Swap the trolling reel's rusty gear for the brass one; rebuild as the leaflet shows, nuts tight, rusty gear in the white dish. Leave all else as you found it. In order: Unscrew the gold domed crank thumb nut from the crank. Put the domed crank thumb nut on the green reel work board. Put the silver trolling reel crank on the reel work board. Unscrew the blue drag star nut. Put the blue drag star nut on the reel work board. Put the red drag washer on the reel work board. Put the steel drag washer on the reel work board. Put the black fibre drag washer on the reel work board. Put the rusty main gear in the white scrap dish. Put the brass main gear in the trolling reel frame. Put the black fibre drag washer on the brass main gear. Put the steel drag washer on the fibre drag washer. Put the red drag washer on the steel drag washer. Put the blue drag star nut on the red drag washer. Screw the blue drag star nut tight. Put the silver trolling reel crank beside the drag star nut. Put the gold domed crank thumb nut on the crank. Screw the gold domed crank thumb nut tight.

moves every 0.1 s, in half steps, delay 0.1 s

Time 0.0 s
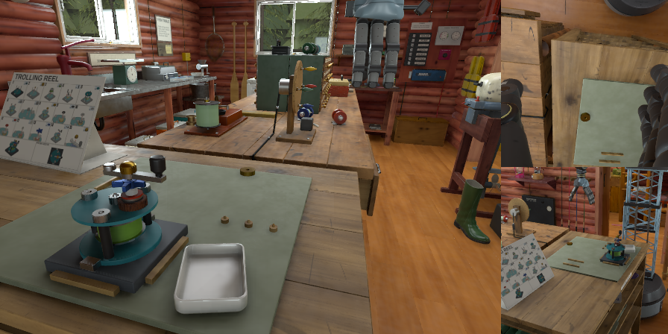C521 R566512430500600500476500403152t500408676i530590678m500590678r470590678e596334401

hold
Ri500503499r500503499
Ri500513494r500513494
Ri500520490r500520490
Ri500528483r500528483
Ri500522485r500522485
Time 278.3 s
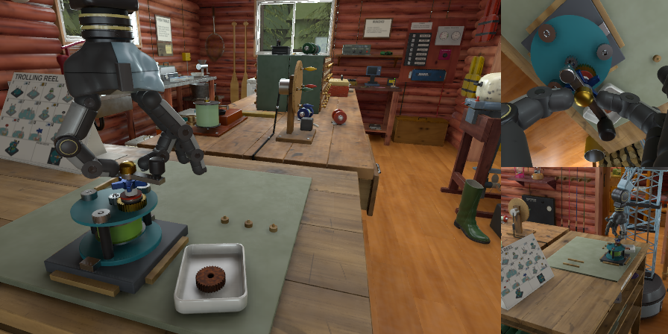C521 R454542353501600500584500555025t500475657i530597675m500524659r470597674e516388304

R500500502500418500500i500513493r500513493
R498498500500404500500i500518490m500500501r500518490
R500498502500402500500i500516490
R500500500500400500500i500512491r500512491
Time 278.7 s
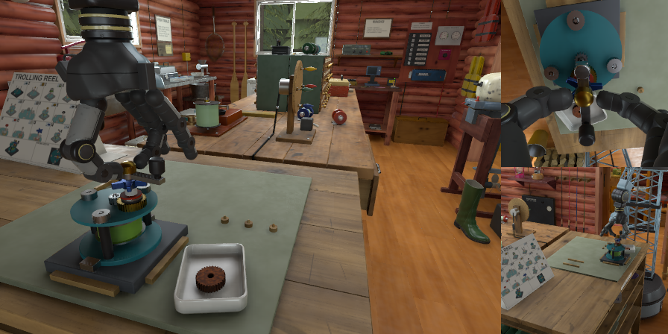C521 R454542353500600501538499593026t500474657i530611667m500524660r470612667e517385310

R500500500498400500500i500510492r500510492
R500498500498398500500i500507495
R500498502498398500500r500505496
R500500500500396500500i500503498
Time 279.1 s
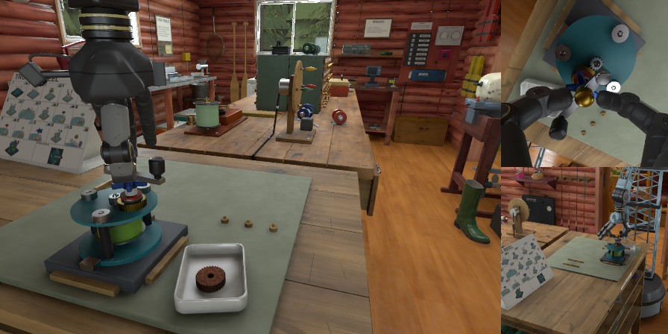C521 R454542353500600500464500593026t500474657i530623658m500524660r470623658e518382320

R500500500500396500500
R500500500500396500500i500501499
R500498502498396500500
R500498502498396500500
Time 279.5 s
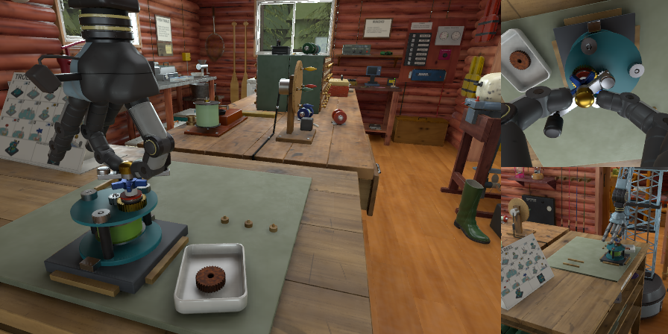C521 R454542352499600501409499542027t500474657i530624657m500524660r470624657e519380330

R500500500500398500500
R500500500500398500500
R500500500500396498500
R500500502500396498500
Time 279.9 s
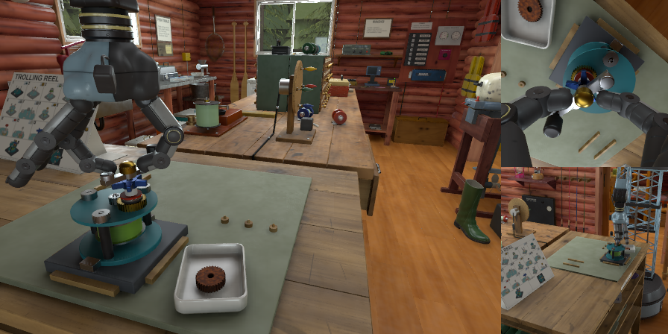C521 R454542352500600500406500467027t500474658i530625657m500524660r470624657e521379341

R500500500500396500500
R500500500500396500500
R502500500500396500500
R502500502500398498500
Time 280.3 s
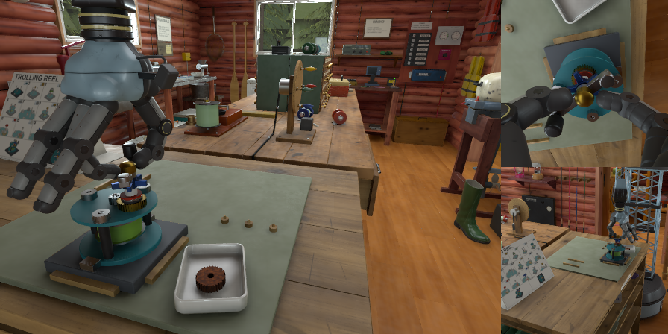C521 R454542352500600500457500410027t500474658i530625657m500524660r470624657e524380351

R502500502500398498500
R500500500498398500500
R500500500498400500500
R500500502500402500500
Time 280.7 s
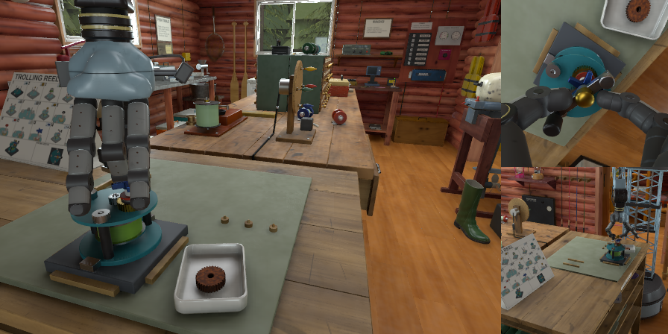C521 R454542352500600500531500405027t500474658i530625657m500524660r470624657e527383361

R502500502500402500500
R502500500500402500500t500504500
R502500500500404500500t500505500
R500500502500426500500
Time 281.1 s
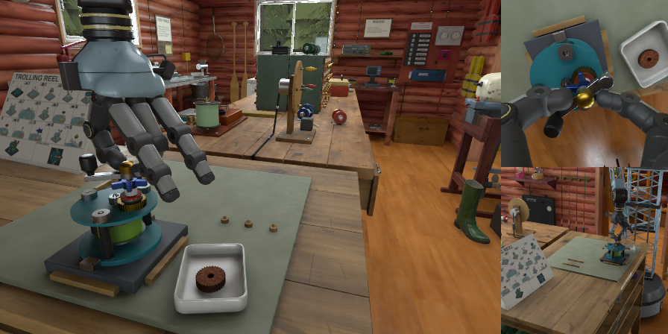C521 R454542353500600500586500449026t500475658i530625657m500524660r470624657e530387369

R500500500500464500500t500503500
Rt500499500m500498499
Rt500501499i500496503m500493497r500497503
Rt500504497i500493506m500489495r500493506
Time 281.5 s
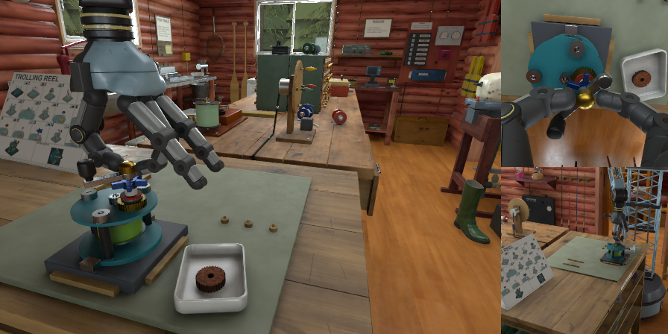C521 R454542353500600500596500472023t500478658i530625657m500524660r470624657e531389373

Rt500506496i500493506m500488494r500493506
Rt500506497i500492506m500491496r500492506
Rt500505498i500492506m500494498r500492506
R500500500500504500500t500503500i500492506m500497500r500492506
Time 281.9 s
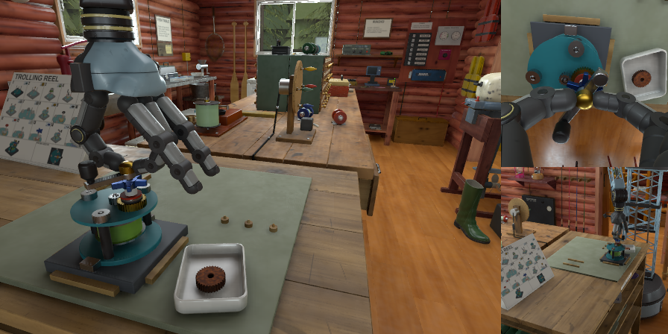C521 R454542353500600500596500472017t500479657i530616664m500519658r470616664e531389373

R500500498500534500500t500505498i500492505m500493498r500492505
R500500498500570500500i500492505r500492505
R500500498500592500500t500506497i500492505m500490496r500492505
R498500498500598500500t500508497i500492505m500488495r500492504
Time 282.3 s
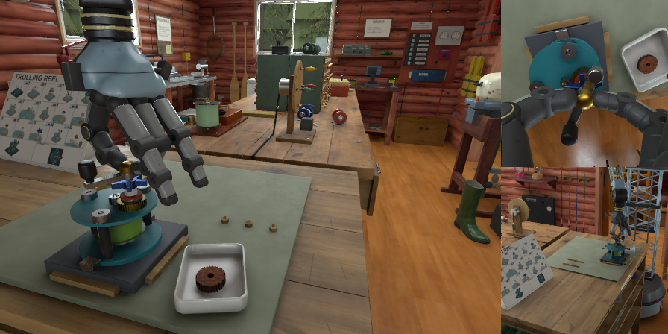C521 R454542353500600500581500442017t500479657i530606671m500519659r470606671e530387370

R498500500500598500500t500509495i500493504m500486493r500494503
R498500500500600500500t500510495i500496502m500483492r500496502
R498500500500600500500t500512493m500480489r500496502
R496498499500602500500i500498501r500496502
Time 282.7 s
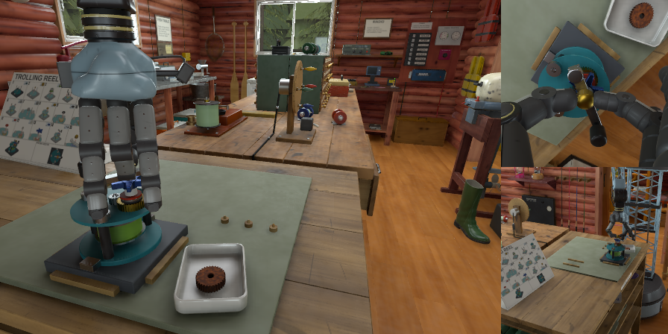C521 R454542352500600500521499402015t500480656i530599675m500519659r470599675e527384362

R496498499500604500500t500513494m500479489
R496498501500604500500r500498501
R496498501500580500500i500499500
R496498501500540500500
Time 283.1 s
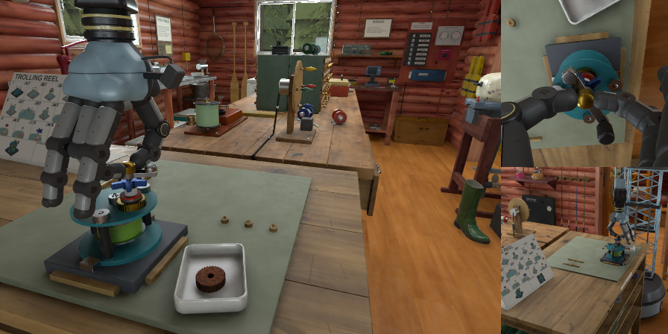C521 R454542352500600499456499410015t500481656i530597676m500519659r470596676e524381353

hold
Ri500498501
hold
R495500503500518500500
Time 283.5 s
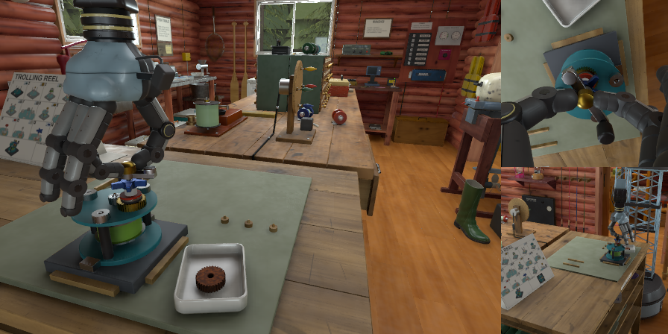C521 R454542352500600499440500420015t500481656i530596676m500519659r470595676e524380350

R495500503500554500500
R495500503500582500500
R495500503500590500500
R497500504500592500500
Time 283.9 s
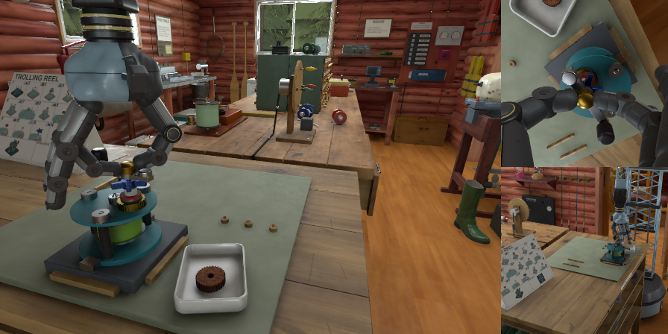C521 R454542352500600500412500452015t500481656i530595677m500519659r470595676e523380346

R497500504500592500500
R497500506500592500500
R499500506500592500500
R499500506500590500500
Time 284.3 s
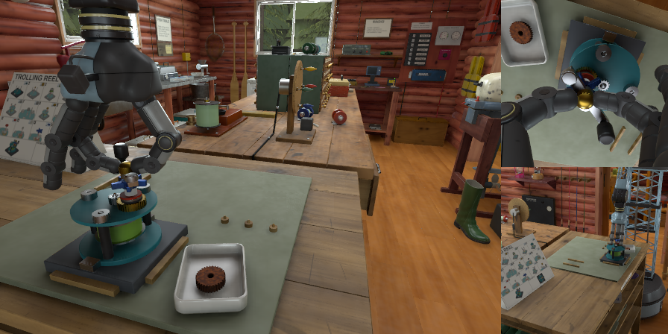C521 R454542352500600500402500517015t500481656i530595677m500519659r470595677e521379337

R501500506500590500500
R501500506500592500500
R503500506500592500500
R503500505500592500500
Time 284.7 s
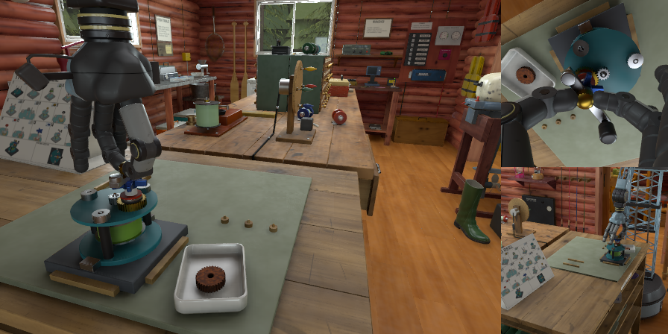C521 R453542352500600500434500575015t500481656i530595677m500519659r470595677e519380328

R505500505500592500500
R507502505500592498500
R510502503500592498500
R510502503500574498500m500478487
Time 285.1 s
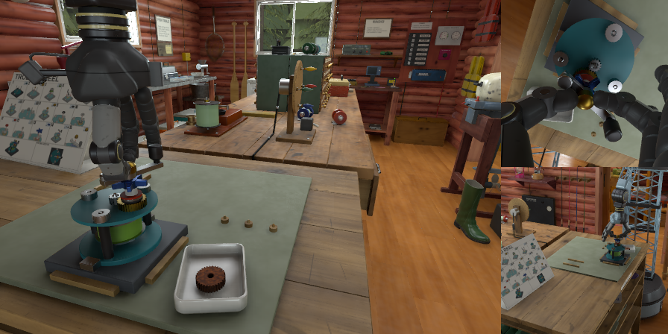C521 R453542352499600500494500600015t500481657i530595677m500519660r470595677e518382319

R508502503500538500500
hold
hold
R506504503500522498500
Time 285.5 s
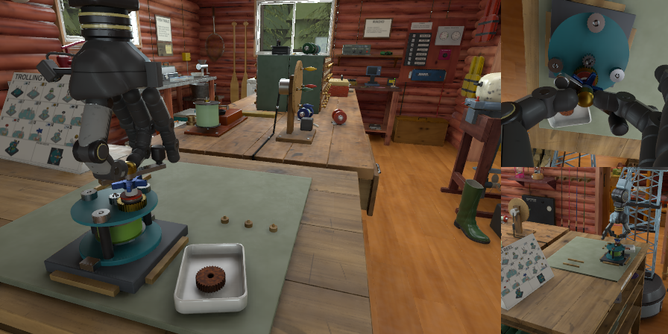C521 R453542353499600500518500598015t500481657i530595677m500519660r470595677e517383315

R506504503500542498500
R504504503502550500500
R502504502502548500500
R502504502500532498500
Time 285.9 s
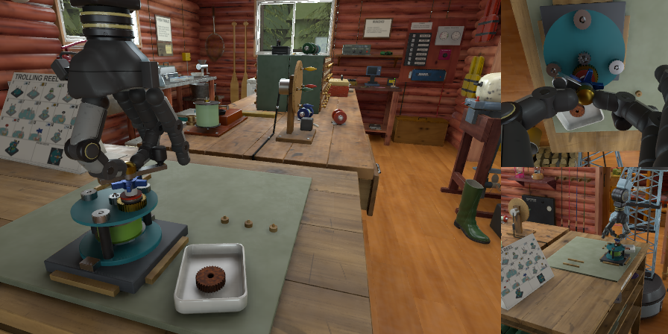C521 R454541352499600500543500590015t500481657i530595677m500519659r470595677e517384313

hold
hold
R502506502502518498500
R502506502502532498500
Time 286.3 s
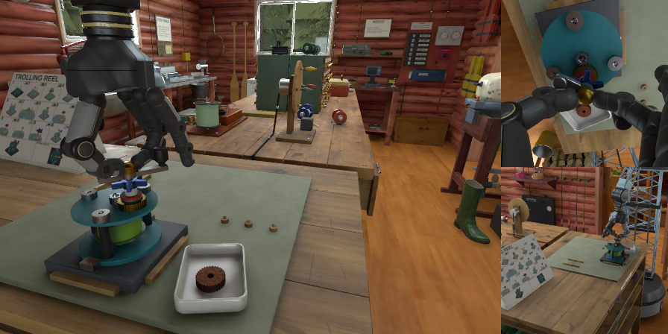C521 R454541352499600499551501586015t500481657i530595677m500519659r470595677e517384312

R502506502502538498500
R502506502502536498500
R502506502502524498500
hold
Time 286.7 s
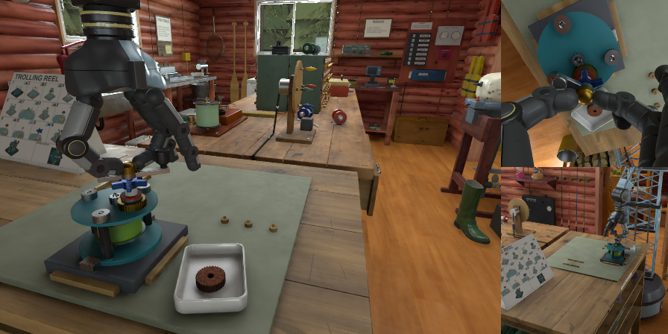C521 R454541352499600499569501573015t500481657i530595677m500519659r470595677e517385309

hold
R501506504503522496500
R502506502503538496500
R502506502502544498500
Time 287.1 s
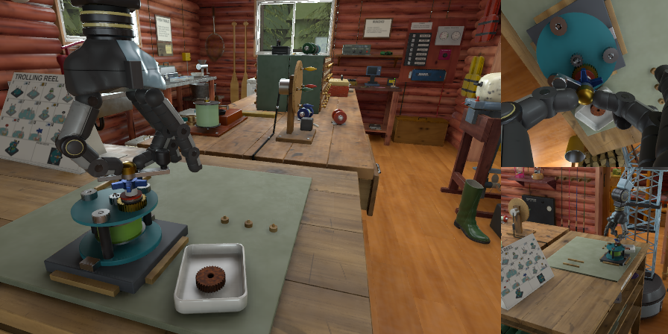C521 R454541352499600500575501567015t500481657i530595677m500519659r470595677e517385308

R502506502500542498500
R504506503501530496500
hold
hold
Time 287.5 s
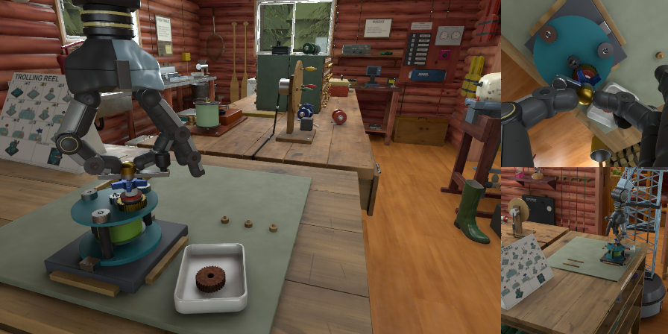C521 R454541352499600499586502551015t500481657i530595677m500519659r470595677e517386306

R504504503503506496500t500509496m500483491
R504502503503502496500t500503499m500494498
Rt500499500m500499500
R504502503503504496500m500500499
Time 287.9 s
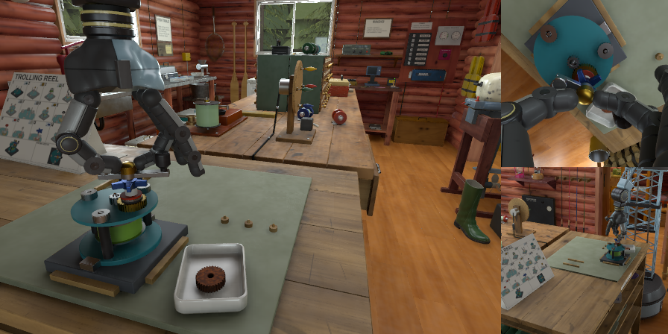C521 R454541352499600499585501553015t500480657i530595677m500519660r470595677e517386306

R502498502503494496500t500499500m500501499
R502492502502484498500t500499500e501498492
R502480500500482498500t500497500m500503499
R502466498500484498500t500492500i500510495m500506500r500510495
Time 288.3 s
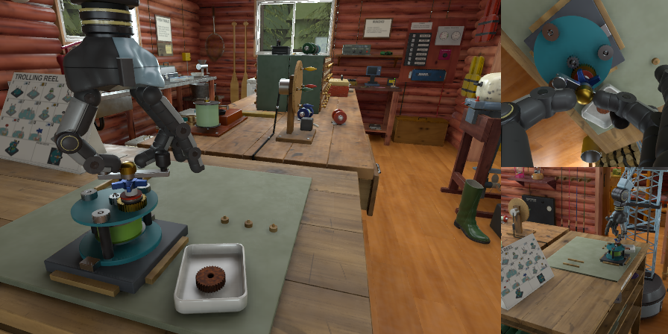C521 R454540353500600500581500559018t500478657i530595677m500520660r470595677e517386306

R502452498500490500500t500493501i500517491r500517491
R504442499500496500500i500521487r500517490
R514428498t500498501i500519487r500514491
R525418495r500510492
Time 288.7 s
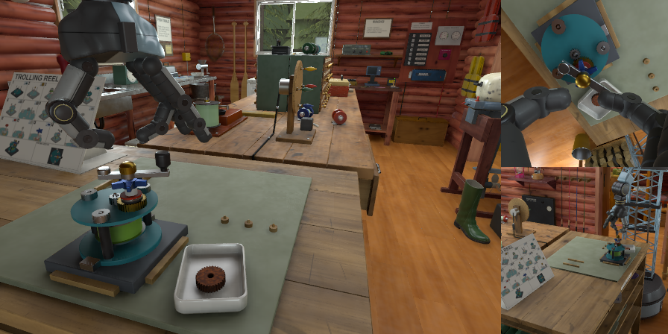C521 R455529352500600500577500564031t500472657i530613667m500526660r470611668e519378305

R529416494i500508493r500510492
R527424494i500504496r500508493
R519444495i500503497
R512466498i500505496r500503497
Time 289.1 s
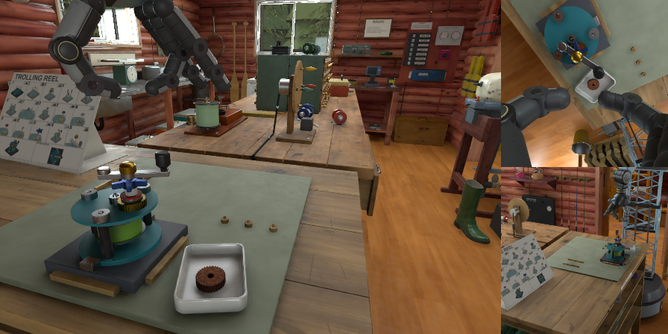C521 R460513351499600500577501564031t500471658i530620661m500526660r470622659e525362302

R506484501
hold
Ri500501499
hold
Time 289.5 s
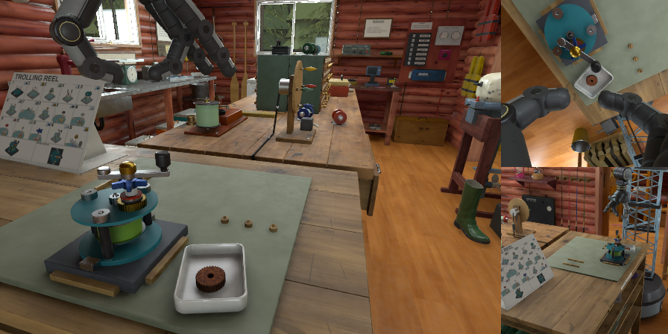C521 R461510351500600500577500564031t500471658i530625657m500526660r470624657e527358301

hold
hold
hold
hold
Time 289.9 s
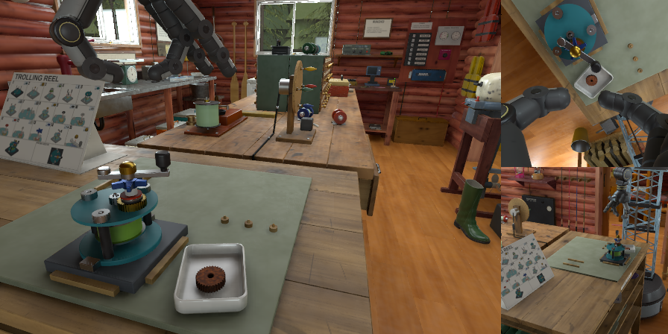C521 R461510351500600500577500564031t500471658i530625657m500526660r470624657e527359301

hold
hold
hold
hold
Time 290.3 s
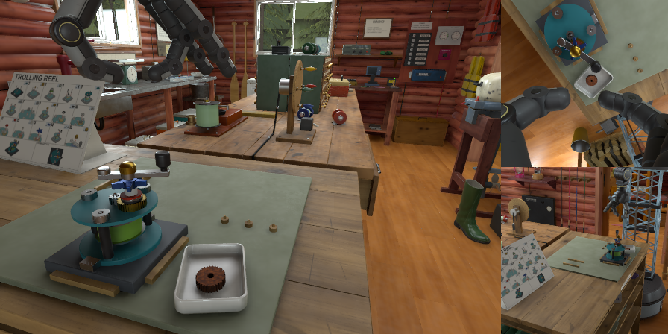C521 R461510351500600500577500564031t500471658i530625657m500526660r470624657e527359301

done
